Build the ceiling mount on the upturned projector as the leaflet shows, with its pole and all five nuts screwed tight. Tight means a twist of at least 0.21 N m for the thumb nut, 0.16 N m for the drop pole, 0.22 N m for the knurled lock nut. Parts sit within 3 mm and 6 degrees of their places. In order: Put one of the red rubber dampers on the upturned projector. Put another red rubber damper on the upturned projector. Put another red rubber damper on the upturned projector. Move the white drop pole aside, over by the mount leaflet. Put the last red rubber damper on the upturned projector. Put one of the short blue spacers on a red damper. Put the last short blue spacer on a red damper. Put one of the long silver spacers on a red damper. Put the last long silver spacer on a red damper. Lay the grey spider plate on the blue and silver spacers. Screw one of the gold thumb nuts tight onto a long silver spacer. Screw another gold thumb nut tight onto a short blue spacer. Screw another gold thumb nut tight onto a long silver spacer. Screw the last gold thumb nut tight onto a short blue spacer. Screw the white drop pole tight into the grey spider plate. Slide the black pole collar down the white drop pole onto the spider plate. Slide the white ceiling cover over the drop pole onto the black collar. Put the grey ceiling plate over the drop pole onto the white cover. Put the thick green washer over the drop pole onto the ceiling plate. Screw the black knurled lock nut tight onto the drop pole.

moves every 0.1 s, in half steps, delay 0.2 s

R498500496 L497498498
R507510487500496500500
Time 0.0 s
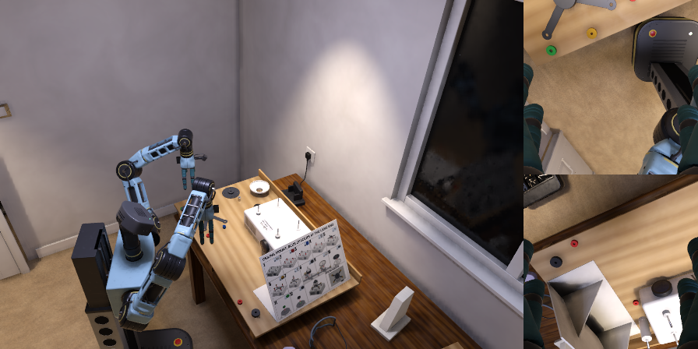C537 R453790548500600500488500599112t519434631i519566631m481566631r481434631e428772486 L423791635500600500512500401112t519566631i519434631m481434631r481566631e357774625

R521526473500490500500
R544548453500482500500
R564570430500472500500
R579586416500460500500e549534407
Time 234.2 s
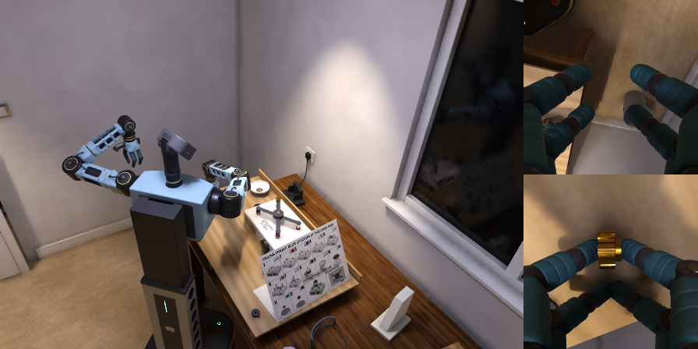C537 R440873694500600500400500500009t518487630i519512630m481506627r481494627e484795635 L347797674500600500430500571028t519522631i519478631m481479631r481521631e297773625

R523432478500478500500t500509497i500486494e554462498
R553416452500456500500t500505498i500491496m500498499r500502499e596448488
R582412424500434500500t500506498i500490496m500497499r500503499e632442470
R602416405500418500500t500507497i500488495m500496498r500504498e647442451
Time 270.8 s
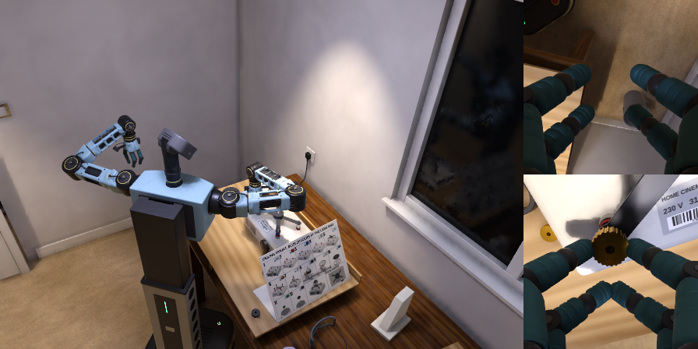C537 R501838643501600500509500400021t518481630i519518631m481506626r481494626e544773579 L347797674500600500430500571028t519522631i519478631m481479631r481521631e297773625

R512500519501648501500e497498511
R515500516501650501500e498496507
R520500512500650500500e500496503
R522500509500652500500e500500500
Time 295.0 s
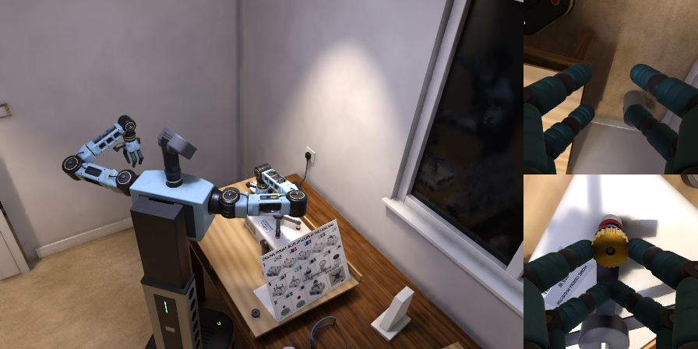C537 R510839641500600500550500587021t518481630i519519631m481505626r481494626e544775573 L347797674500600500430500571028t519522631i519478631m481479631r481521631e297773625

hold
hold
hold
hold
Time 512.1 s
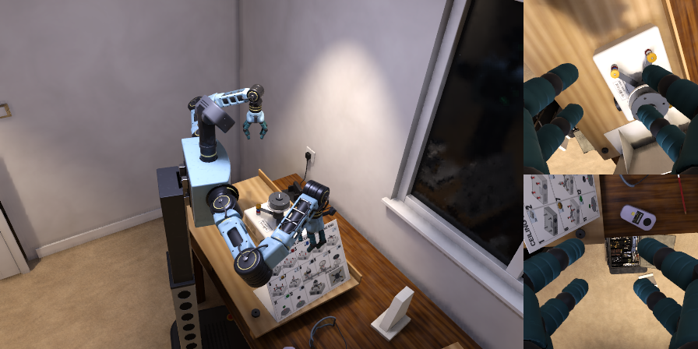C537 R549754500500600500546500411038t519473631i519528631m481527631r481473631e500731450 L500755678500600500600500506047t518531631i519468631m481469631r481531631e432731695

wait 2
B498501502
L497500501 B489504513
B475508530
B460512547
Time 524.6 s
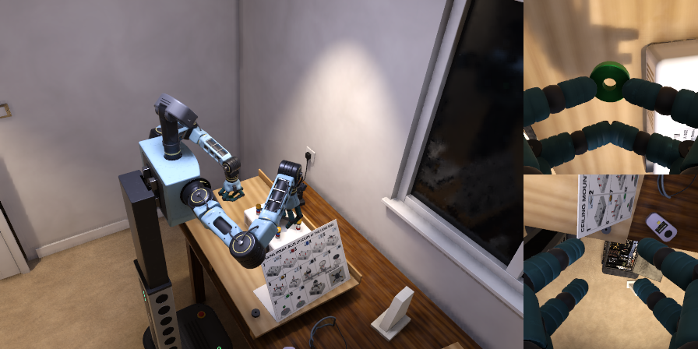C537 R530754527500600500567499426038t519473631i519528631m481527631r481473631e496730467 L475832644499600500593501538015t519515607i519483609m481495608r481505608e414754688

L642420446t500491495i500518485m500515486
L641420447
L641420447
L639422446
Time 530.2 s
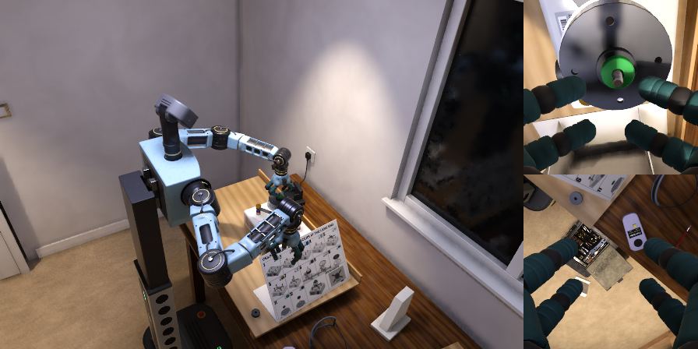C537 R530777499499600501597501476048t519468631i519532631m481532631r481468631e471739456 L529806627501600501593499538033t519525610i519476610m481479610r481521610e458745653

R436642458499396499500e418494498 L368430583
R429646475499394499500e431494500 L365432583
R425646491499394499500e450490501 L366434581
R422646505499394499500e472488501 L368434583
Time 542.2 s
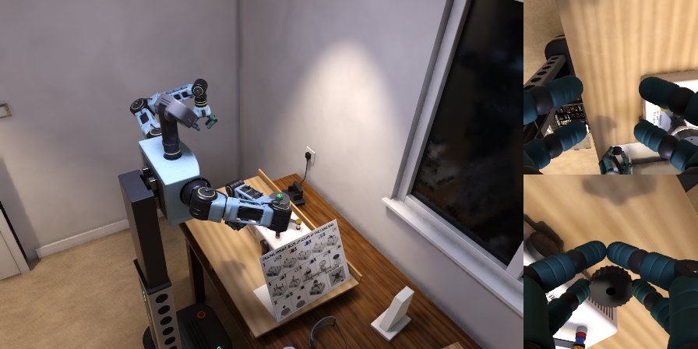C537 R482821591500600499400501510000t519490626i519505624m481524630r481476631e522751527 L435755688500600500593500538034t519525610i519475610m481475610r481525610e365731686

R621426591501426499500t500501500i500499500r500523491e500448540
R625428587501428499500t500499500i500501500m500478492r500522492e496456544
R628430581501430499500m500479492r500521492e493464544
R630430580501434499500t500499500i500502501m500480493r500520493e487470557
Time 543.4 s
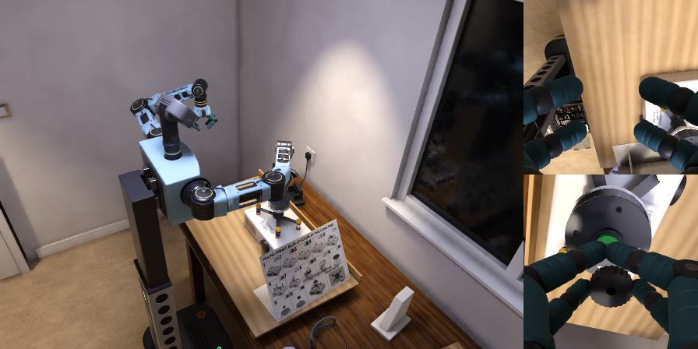C537 R532798629499600500435500424000t519490626i519504624m481524630r481477631e518736553 L435755688500600500593500538034t519525610i519475610m481475610r481525610e365731686

Ri500501500m500479492r500521492
Rt500499500i500501501m500480493r500520493
R499500496i500502501m500481493
R500502494t500498500i500502501m500482494r500519494
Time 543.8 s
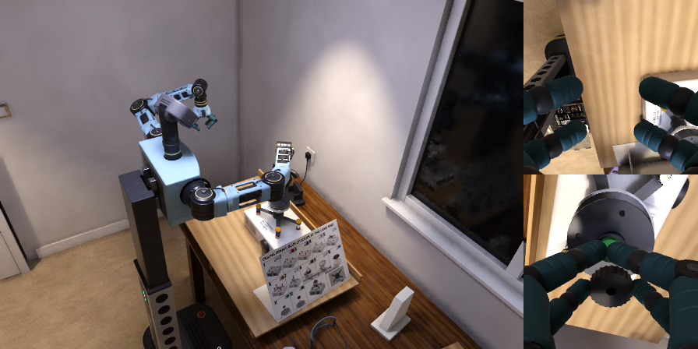C537 R532798629500600500435500424000t519490627i519505624m481524630r481476631e517737553 L435755687500600500593500538034t519525610i519475610m481475610r481525610e365731686

R502506493t500499500m500481494r500519493
R503508492t500501500i500499500m500479493r500521493
R505510490t500503499i500496498m500476491r500524491
R505510490t500503498i500495497r500525490
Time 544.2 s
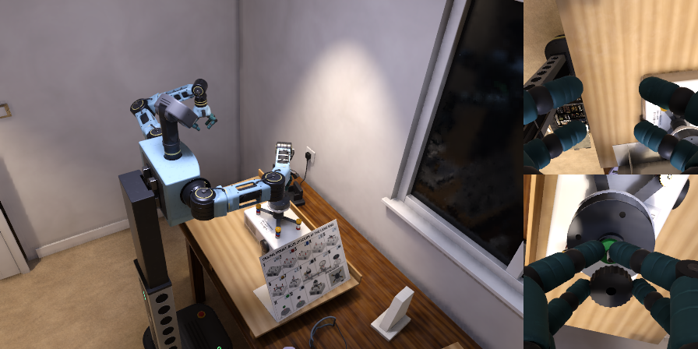C537 R532799628500600500435500424002t519488627i519507625m481524631r481476631e518737553 L435755688500600500593500538034t519525610i519475610m481475610r481525610e365731686

R505512490t500502499i500497499r500524491
R505512490t500500499i500499500m500478492r500522492
R505512490t500500501
R503512492
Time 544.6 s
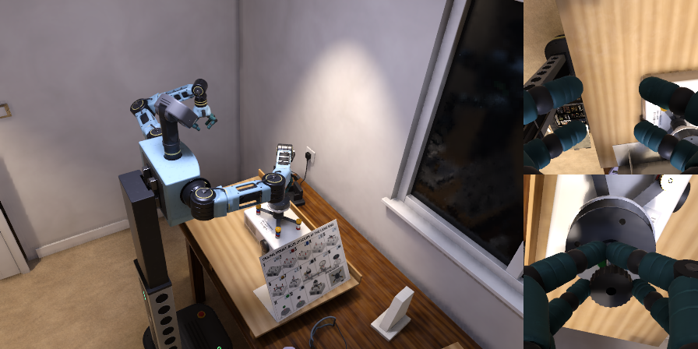C537 R533801627500600500435500424000t519490626i519504624m481524630r481477631e518738552 L435755688500600500593500538034t519525610i519475610m481475610r481525610e365731686

R503512492t500501500m500477491r500523491
R502512493m500478492r500522492
R500512494t500499500i500501501m500479493r500521493
R499512496i500502501m500481493r500520493
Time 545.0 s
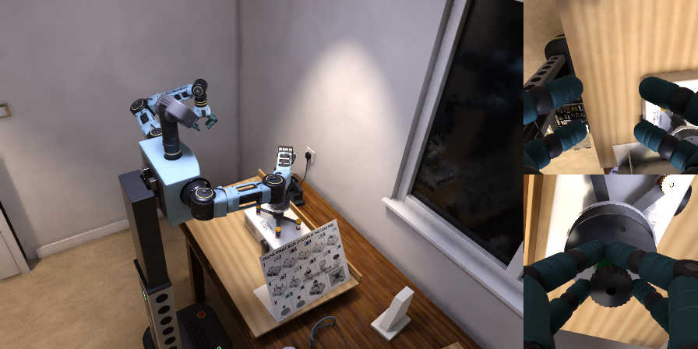C537 R534803627500600500435500424000t519490627i519504625m481524630r481477631e518739552 L435755688500600500593500538034t519525610i519475610m481475610r481525610e365731686

R499514496m500481494r500519494
R499514496t500499500r500519493
R499514496t500500499i500500499m500480493r500521493
R499510496t500501500i500499499m500479493r500521492
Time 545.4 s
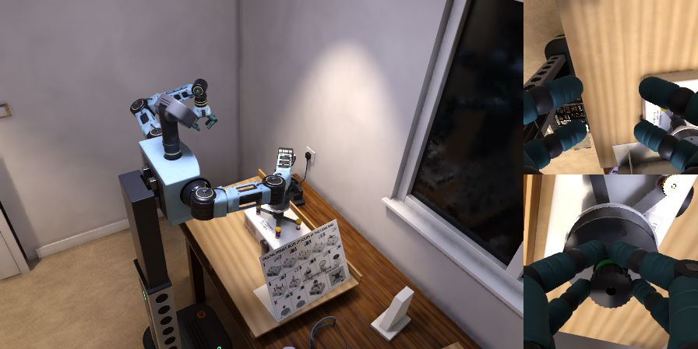C537 R534806627500600500435500424000t519489627i519506625m481524631r481476631e518740552 L435755688500600500593500538034t519525610i519475610m481475610r481525610e365731686

Rt500502499i500497498m500477491r500523491
R499498496t500503499i500496498m500476491r500525490
Rt500502499
hold
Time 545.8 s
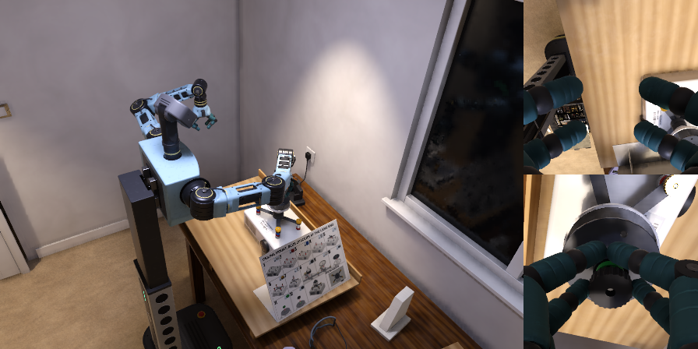C537 R534806627500600500435500424000t519490626i519505624m481523630r481476631e518741552 L435755687500600500593500538034t519525610i519475610m481475610r481525610e365731686

Ri500498499
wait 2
R497500497t500501500i500499500m500477492r500524491
R494500500500498500500t500494502i500507503m500486496r500515495
R493500501500496500500t500484504i500520506m500500499r500501499
R486500505500490500500t500479504i500526506m500507500r500493500
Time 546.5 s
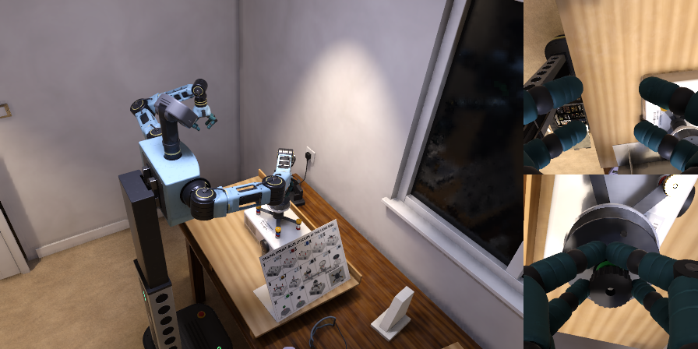C537 R534806627500600500435500424000t519490626i519504624m481523630r481476631e518741552 L435755688500600500593500538034t519525610i519475610m481475610r481525610e365731686

R464498516500460500500m500508501r500492501
R443496526500432500500t500492501i500512502m500508501r500493501
R451496523500436500500m500504501r500497501
Rm500501500r500499500
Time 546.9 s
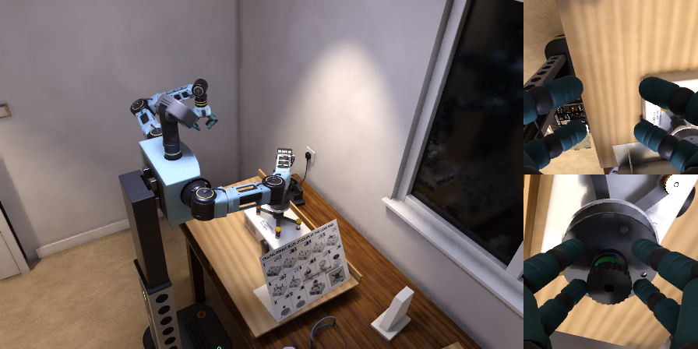C537 R532806628500600500440500420039t519471631i519526630m481528630r481471631e517741553 L435755687500600500593500538034t519525610i519475610m481475610r481525610e365731686

Rr500501500
hold
R499500496
hold
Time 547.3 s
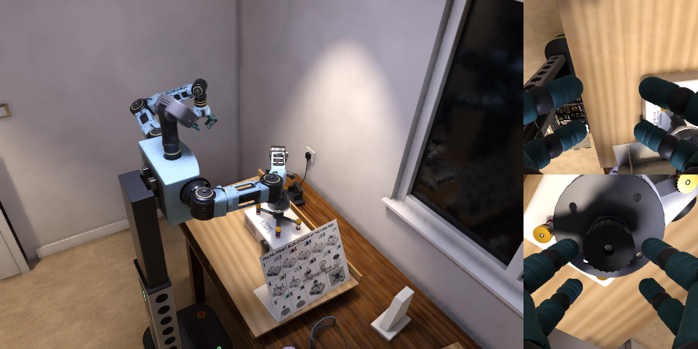C537 R526806631501600499464500407046t519469631i519531631m481532631r481468631e516741556 L435755688500600500593500538034t519525610i519475610m481475610r481525610e365731686

Rt500512500i500488500m500488500r500512500
R496498498501502501500
Rt500511500i500489500m500488500r500511500
R497498497501504501500t500503498i500494497m500495498r500506497
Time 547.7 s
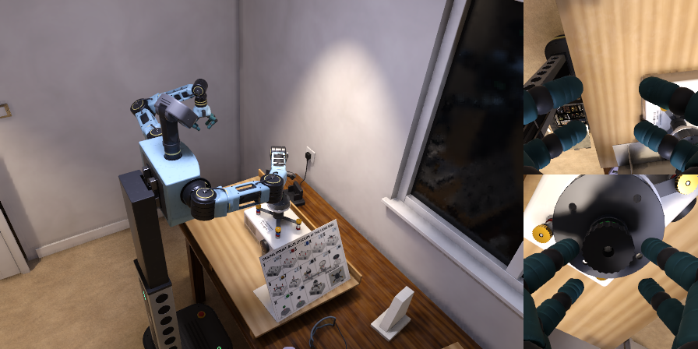C537 R526806631500600500465500406042t519471631i519529631m481530631r481471632e516741556 L435755688500600500593500538034t519525610i519475610m481475610r481525610e365731686

R500498500501526501500t500511495i500481492m500486494r500515493
R502500506500566500500t500519492i500471486m500477488r500524487
R508498512500604500500r500521490e487496522
R513498512500630500500t500523492i500468486m500484493r500515493
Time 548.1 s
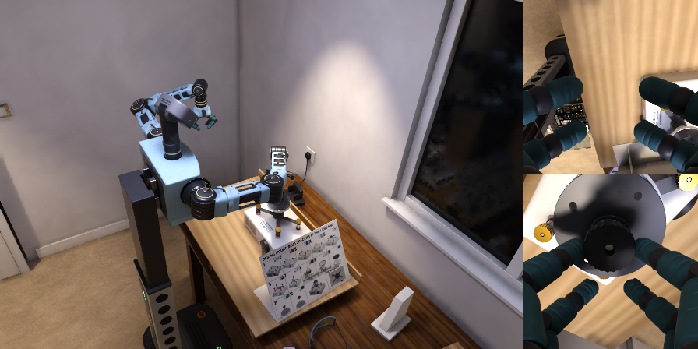C537 R526806631499600500461500408032t519475631i519523631m481517629r481484629e516742555 L435755688500600500593500538034t519525610i519475610m481475610r481525610e365731686

R516496509500640500500m500488495
R521498505500644500500
R521498500500646500500
R522498494500646500500e495500512
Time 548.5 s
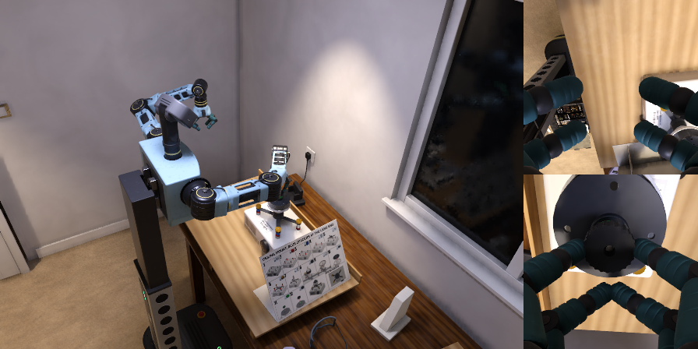C537 R528806634499600500414500449030t519476630i519523631m481506625r481495625e514741558 L435755688500600500593500538034t519525610i519475610m481475610r481525610e365731686

R520498490500646500500e498498507
R519498486500646500500e501496501
R517498483500646500500
R513498478500646500500
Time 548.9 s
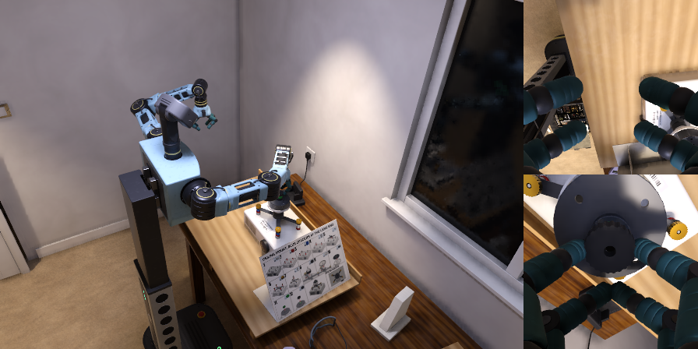C537 R532806634499600501404499528030t518476630i519523631m481506626r481495625e513742560 L435755688500600500593500538034t519525610i519475610m481475610r481525610e365731686

R510498475500646500500
R506498473499646501500
R500498473499646501500e510498481
R496498471499646501500e511496479
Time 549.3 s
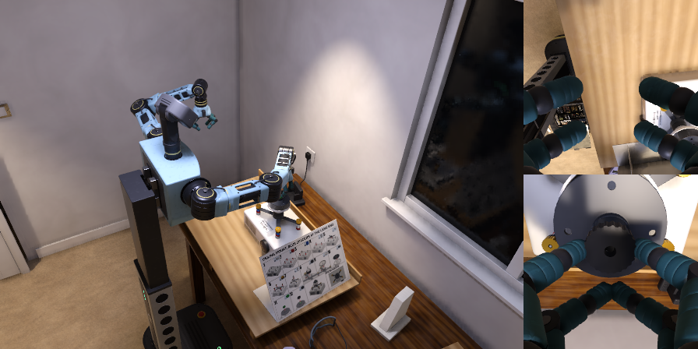C537 R535806632500600501455499589030t518477630i519523631m481506626r481495625e515742557 L435755688500600500593500538034t519525610i519475610m481475610r481525610e365731686

R490498474500644500500e512496481
R486498475500644500500e511500479
R483498478501646501500e510502478
R480498480500646503500e507506483
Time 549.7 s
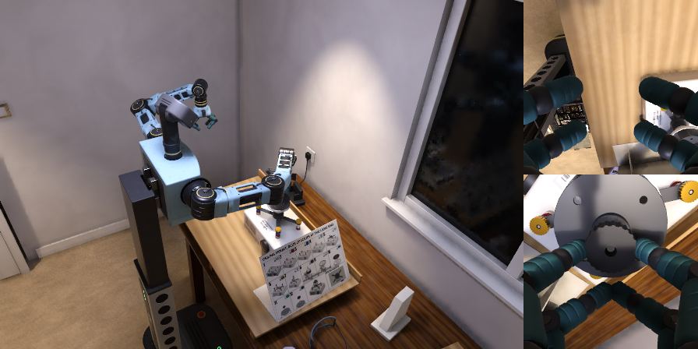C537 R535806628500600500534500594030t518477630i519523631m481506626r481495625e517742553 L435755688500600500593500538034t519525610i519475610m481475610r481525610e365731686

R477498486500646503500e504506486
R475498490499646501500e502504496
R473498494499646501500e500504497
R475498499500646500500t500520493i500467485r500511494e499506501
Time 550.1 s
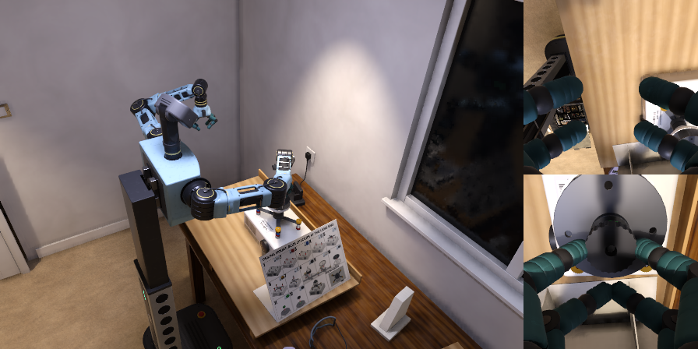C537 R533806625500600501592500540030t518477630i519524631m481506626r481495625e519742550 L435755687500600500593500538034t519525610i519475610m481475610r481525610e364731685

R476498503501646501500e498502507
R477498507501646501500
R481498512501646501500
R484498515501644501500
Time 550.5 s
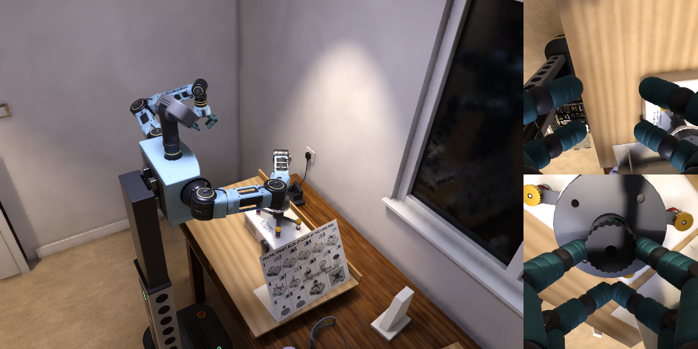C537 R529806625500600500592500460030t518477630i519524631m481506626r481495625e519743549 L435755688500600500593500538034t519525610i519475610m481475610r481525610e365731686

R488498513501620501500
R494498508500578500500
R496498501
hold
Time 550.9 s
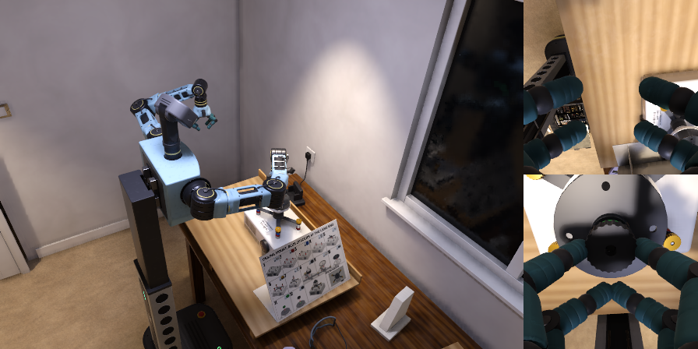C537 R526806628500600500536500407030t518477630i519524631m481506626r481495625e518744552 L435755688500600500593500538034t519525610i519475610m481475610r481525610e365731686

hold
hold
R499498496501498501500t500515495i500475490m500492495r500508496
R498498494501490501500t500505499i500491498m500497499r500503499
